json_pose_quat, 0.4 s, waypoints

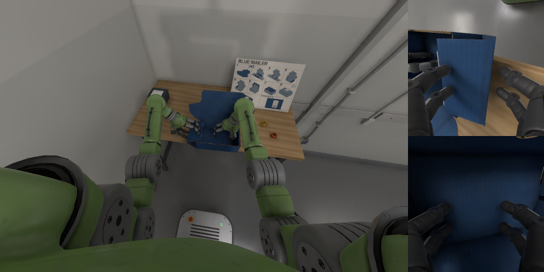R 572 -35 899, 0 28 -96, -3 96 28, 71, tips 18 -44 146, 18 44 147, -18 44 147, -18 -44 146. L 543 147 936, 3 -58 -81, -4 81 -58, 70, tips 18 41 146, 18 -45 146, -18 -43 147, -18 41 147. Base. Head 8 56. Camera 98 13 1578, 56 8 -83, 14 -99 0
{"right": {"position": [0.572, -0.035, 0.899], "rotation": [0.002, -0.012, 0.990, 0.142], "gripper": 0.071, "thumb": [0.018, -0.044, 0.146], "index": [0.018, 0.044, 0.147], "middle": [-0.018, 0.044, 0.147], "ring": [-0.018, -0.044, 0.146]}, "left": {"position": [0.543, 0.147, 0.936], "rotation": [0.008, -0.023, 0.952, -0.305], "gripper": 0.070, "thumb": [0.018, 0.041, 0.146], "index": [0.018, -0.045, 0.146], "middle": [-0.018, -0.043, 0.147], "ring": [-0.018, 0.041, 0.147]}, "base": [0.000, 0.000, 0.000], "head": [0.141, 0.977]}

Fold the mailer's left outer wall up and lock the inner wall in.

{"right": {"position": [0.568, -0.036, 0.881], "rotation": [-0.004, -0.013, 0.987, 0.158], "gripper": 0.080, "thumb": [0.018, -0.052, 0.147], "index": [0.018, 0.044, 0.146], "ring": [-0.018, -0.061, 0.146]}, "left": {"position": [0.545, 0.143, 0.930], "rotation": [0.008, -0.022, 0.932, -0.361], "gripper": 0.056, "thumb": [0.018, 0.034, 0.146], "index": [0.018, -0.035, 0.146], "middle": [-0.018, -0.033, 0.146], "ring": [-0.018, 0.031, 0.146]}}
